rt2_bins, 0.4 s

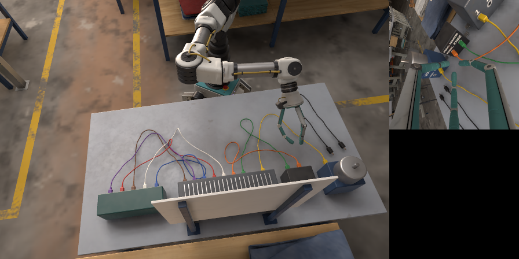R 611 -555 120, 52 -53 -67, -48 47 -74, 28, tips 0 -20 200, 18 10 199, -18 10 200. Base. Camera 506 -1121 1039, -27 40 -87, 88 47 -6

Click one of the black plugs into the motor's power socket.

0 184 180 122 132 130 141 214 128 128 128 128 128 128 128 128 128 128 128 128
